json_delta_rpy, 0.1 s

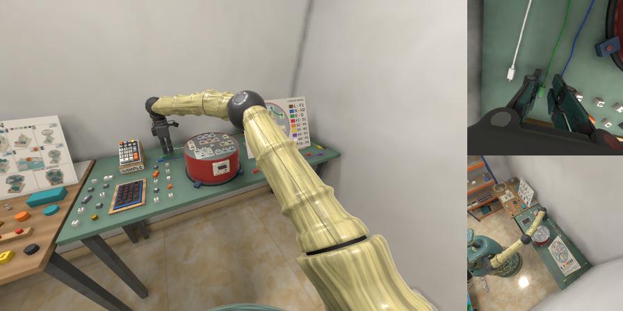R 934 90 47, -1 -1 -100, -100 -10 1, 21. Base. Head -18 34. Camera 135 -28 494, 79 -26 -56, -31 -95 0

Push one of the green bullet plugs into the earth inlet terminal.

{"arm": {"position": {"x": -0.1, "y": 0.2, "z": -1.6}, "rotation": {"roll": 0.0, "pitch": 0.0, "yaw": 0.2}}}
